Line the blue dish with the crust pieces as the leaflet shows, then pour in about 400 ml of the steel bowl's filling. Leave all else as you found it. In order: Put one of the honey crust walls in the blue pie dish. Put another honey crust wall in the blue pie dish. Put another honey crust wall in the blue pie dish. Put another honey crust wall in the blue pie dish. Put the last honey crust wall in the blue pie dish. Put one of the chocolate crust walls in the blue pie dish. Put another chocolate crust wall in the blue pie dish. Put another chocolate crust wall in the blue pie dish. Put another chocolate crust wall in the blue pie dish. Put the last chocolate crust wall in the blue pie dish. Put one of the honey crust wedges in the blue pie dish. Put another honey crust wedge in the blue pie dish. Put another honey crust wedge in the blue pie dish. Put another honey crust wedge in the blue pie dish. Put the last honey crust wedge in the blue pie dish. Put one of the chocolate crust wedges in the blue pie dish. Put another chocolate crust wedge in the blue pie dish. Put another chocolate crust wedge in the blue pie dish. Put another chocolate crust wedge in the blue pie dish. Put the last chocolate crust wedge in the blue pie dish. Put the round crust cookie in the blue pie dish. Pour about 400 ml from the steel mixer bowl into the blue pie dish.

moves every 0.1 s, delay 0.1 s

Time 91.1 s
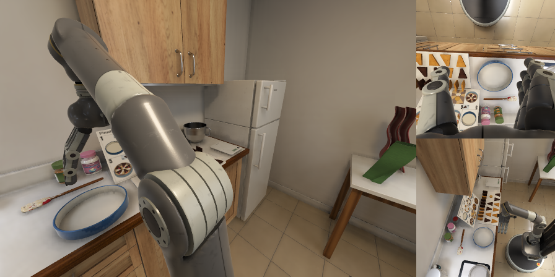C521 R428549339500600500430500428152t500408676i530590678m500590678r470590678e492534287 E454521

hold
Ri500503499r500503499
Ri500513494r500513494
Ri500520490r500520490
Ri500528483r500528483
Ri500522485r500522485
Ri500512491r500512491
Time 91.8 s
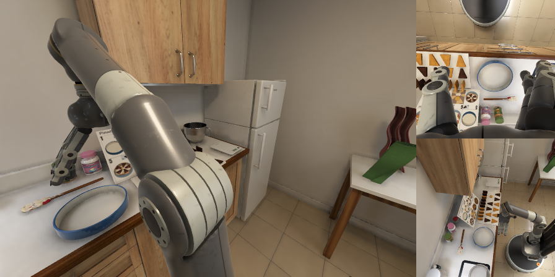C521 R428549339500600500430500428152t500407676i530615665m500590678r470615665e492534287 E454521

Ri500506495r500506495
Ri500503497r500503497
hold
R500499500i500502498r500502498
R500495500i500504496r500504496e500495500
R500490500i500504496r500504496e500489500
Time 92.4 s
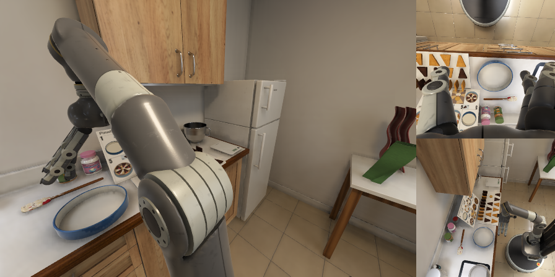C521 R429549339500600500430500428152t500407676i530622660m500590678r470622660e492534287 E454521

R500485500e500485500
R500481500i500504496r500504496e500482500
R500478500i500503497r500503497e499480501
R500474500e499480501
R500475500e500479500
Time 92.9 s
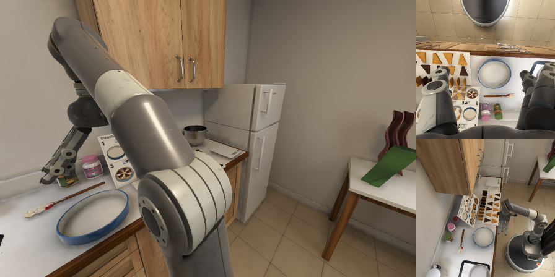C521 R428549339500600500430500428152t500407676i530622660m500590678r470622660e492534287 E454521

R500477500e500479500
R500477500e500479499
R500477500i500503497r500503497e500479500
R500478500e501479500
R501478500e500479500
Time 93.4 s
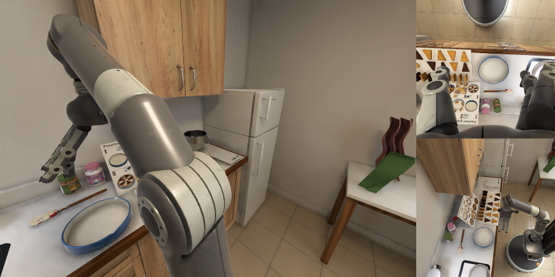C521 R428548339499600500430500428152t500407676i530621660m500590678r470621660e492534287 E454521

R500478500i500503497r500503497e500479500
R500477500e500479500
R500476500e500479500
R500477500i500503497r500503497e500479500
R500478500e500479500
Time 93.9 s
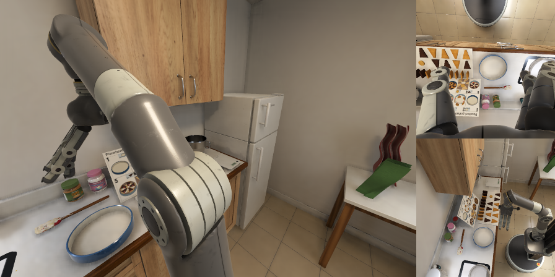C521 R429548339499600500430500428152t500407676i530619662m500590678r470619662e492534287 E454521

R500478500i500503497r500503497e500479500
R500477501i500503497r500503497e500479500
R500477500i500503497r500503497e500479500
R500477500e500479500
R500478500i500505496r500505496e500479500
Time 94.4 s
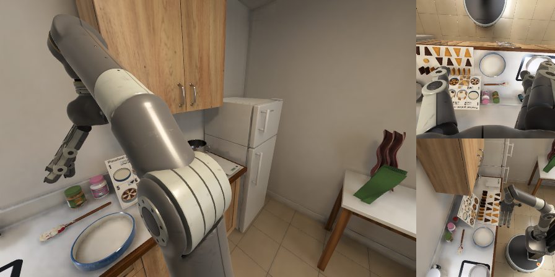C521 R428548339500600500430500428152t500407676i530616664m500590678r470616664e492534287 E454521

R500478500i500506495r500506495e500479500
R500480500e500479500
R500483500i500505496r500505496e501479499
R500488500i500505496r500505496e502484499
R501493500i500505496r500505496e501491499
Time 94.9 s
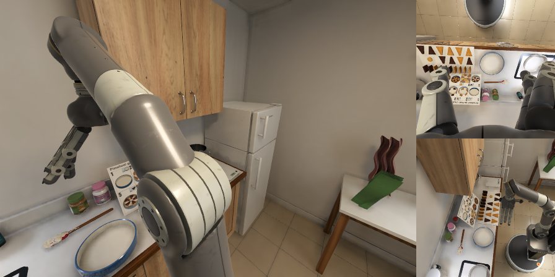C521 R428549339500600500430500428152t500407676i530619662m500590678r470619662e492534287 E454521

Ri500503497r500503497
hold
hold
hold
R496508497500508500500t500506500m500494500
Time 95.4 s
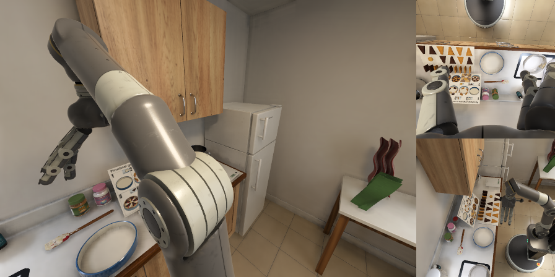C521 R429549339500600500430500428152t500407676i530624658m500590678r470624658e493534287 E454521

R492517493500516500500t500512500m500488500
R490522490500520500500t500511500m500489500
R490524489500523500500t500510499m500490499
R490525488500524501500t500508499m500490499
R489527488500525501500t500507500m500489500
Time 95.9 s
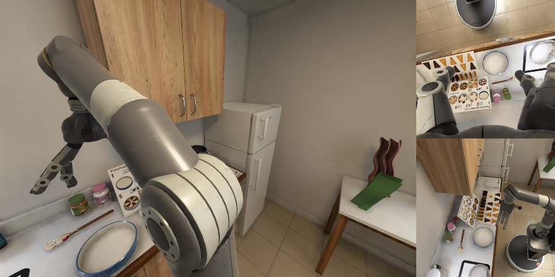C521 R425559335501600500412501452133t500420676i530624657m500577678r470624657e495534283 E454521

R488529487501527501500t500506500m500488500
R487531486501529500500t500507500m500488500
R487532485500530501500t500507500m500488500
R487533486500530501500t500508499m500488500
R487534486500531501500t500508499m500488500
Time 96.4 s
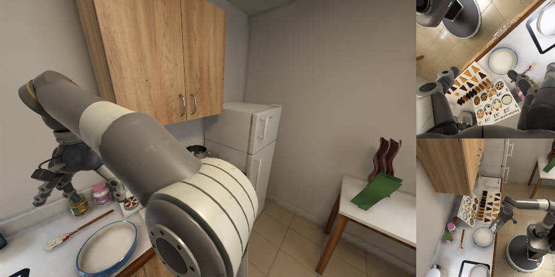C521 R418576328501600500400501504105t500430676i530624657m500559678r470624657e499533279 E454521

R486534485500531501500t500509500m500488500
R486534484500532501500t500509500m500488500
R486535484500533501500t500510500m500488500
R485536484500533501500t500510500m500488500
R485537485500533501500t500510500m500488500
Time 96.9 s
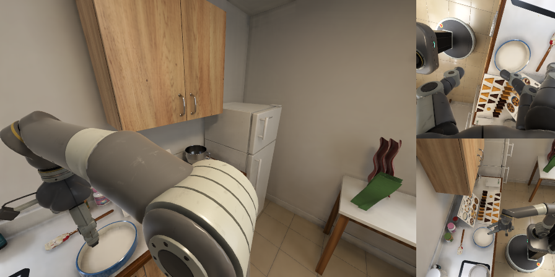C521 R410596319501600500421501562076t500442676i530624657m500541678r470624657e499533278 E454521

R485537485500533501500t500512500m500488500
R485537484500534501500t500512500m500488500
R485537484500535501500t500512500m500495500
R485538484500535501500t500512500m500495500
R484538484500534501500t500512500m500497500
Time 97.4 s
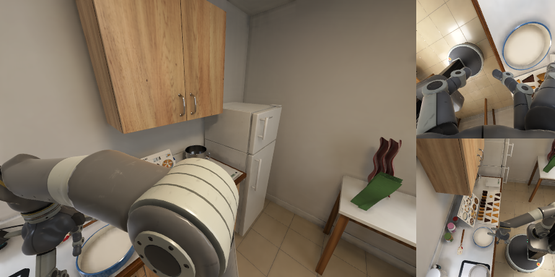C521 R401617310501600500476500597043t500457676i530624657m500524678r470624657e494534280 E454521

R484538484500534501500t500512500
R486535485501532501500t500512500
R488530487500528501500t500504499i500499501m500492498r500499501
R491522490500522501500t500502500i500501500m500499500r500501500
R494514494500514500500t500504499i500500501m500495499r500500501
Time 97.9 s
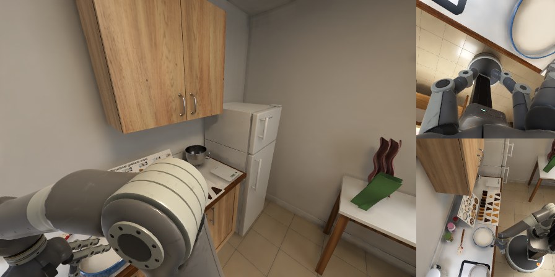C521 R393637302500600500538500593024t500473676i530624657m500520678r470624657e485535284 E454521

R497507497500507501500t500510497i500495504m500489496r500495504
R499502499t500501500i500500499m500502500r500500499
Rt500501501i500502498m500506502r500502498
hold
Rm500504501
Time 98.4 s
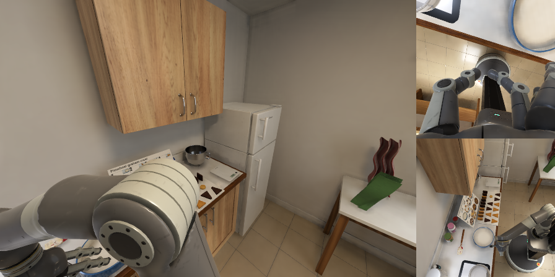C521 R391641300500600500550500586016t500477675i530623658m500517677r470623658e482536284 E454521

B500500498
B500500493
B500500485
B500500476
R501500501 B500500468
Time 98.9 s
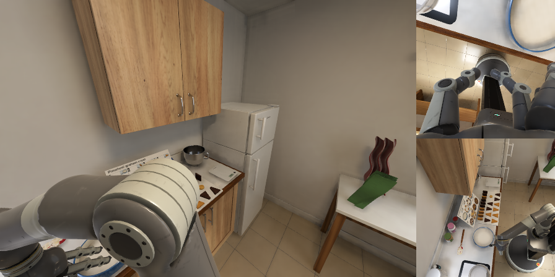C521 R391641300500600500550500587020t500477676i530625657m500521678r470625657e482536284 E454521

B500500461
R500500501 B500500454
B500500447
B500500441
B500500436
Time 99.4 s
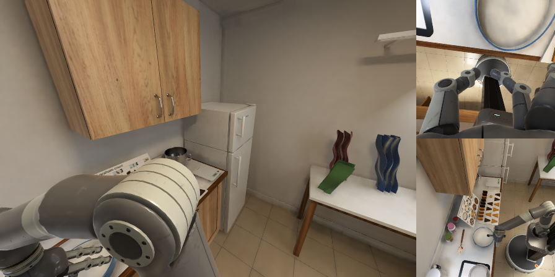C521 R391641300500600500550500587020t500477676i530625657m500521678r470625657e482536284 E454521

R501500501 B500500431
B500500427
B500500424
B500500422
B500500420
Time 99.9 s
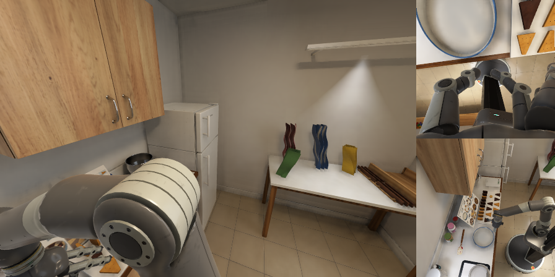C521 R392641300500600500550500587020t500477676i530625657m500521678r470625657e483536284 E454521

B500500420
B500500420
B500500422
B500500424
B500500426
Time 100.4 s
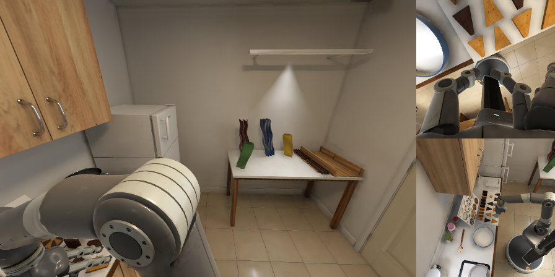C521 R392641300500600500550500587020t500477676i530625657m500521678r470625657e483536284 E454521

B500500429
B500500434
B500500440
B500500446
B500500453
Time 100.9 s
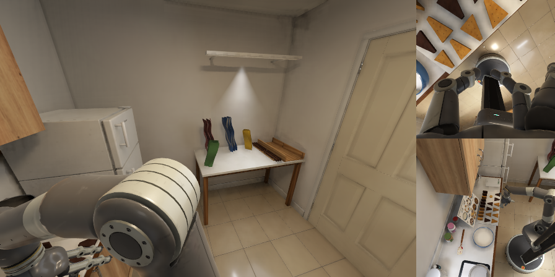C521 R392641300500600500550500587020t500477676i530625657m500521678r470625657e483536284 E454521

R500500499 B500500459
B500500467
B500500475
B500500483
R499500499 B500500491
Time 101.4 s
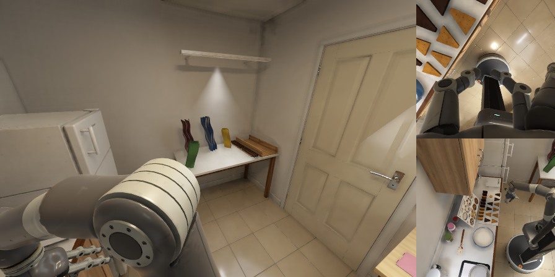C521 R392641300500600500550500587020t500477676i530625657m500521678r470625657e483536284 E454521

B503500497
B511500500
R500500501 B522500501
B534500501
B544500500
